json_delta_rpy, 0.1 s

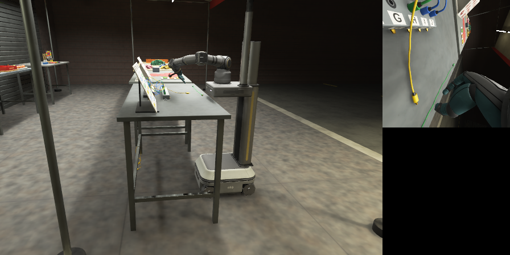R 342 -190 922, -59 5 -81, -9 -100 1, 13, tips 12 21 105, 13 58 106, 5 36 62. Base. Camera 621 1943 1203, -15 -94 -31, -99 15 2

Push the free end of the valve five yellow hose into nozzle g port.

{"arm": {"position": {"x": -2.2, "y": -0.8, "z": -7.7}}}
